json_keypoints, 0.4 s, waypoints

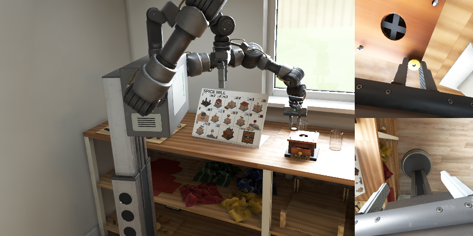R 316 -18 468, 0 0 -100, 0 -100 0, 110. L 633 425 112, 0 0 -100, -99 17 0, 23. Base. Camera 451 -1261 755, -24 91 -33, 97 23 -6
{"right": {"points": [316.2, -18.4, 588.2, 316.1, 46.5, 468.1, 316.1, -83.5, 468.2]}, "left": {"points": [633.2, 424.7, 231.8, 611.9, 428.5, 111.8, 654.5, 421.1, 111.8]}, "base": [0.0, 0.0, 0.000]}

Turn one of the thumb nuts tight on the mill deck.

{"right": {"points": [316.9, -19.4, 588.6, 316.9, 45.6, 468.6, 316.8, -84.4, 468.6]}, "left": {"points": [633.7, 423.8, 230.8, 606.7, 427.0, 110.8, 660.5, 420.7, 110.8]}, "base": [0.2, 0.0, 0.000]}
